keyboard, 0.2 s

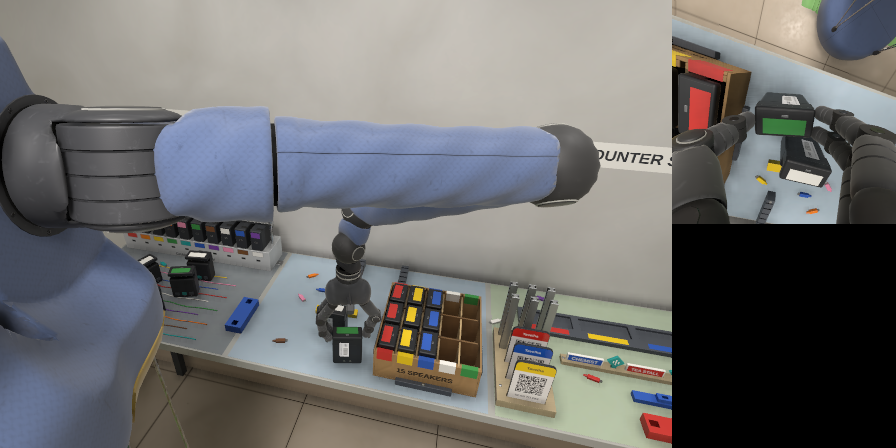R 21 821 828, -1 100 1, -100 -1 2, 76, tips 0 -49 177, 15 49 178, -15 49 178. Base. Camera 923, -1 51 86, 100 1 0

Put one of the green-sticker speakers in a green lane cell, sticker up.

> x17 thumb 0 9 -2 index 0 -6 0 middle 0 -7 0
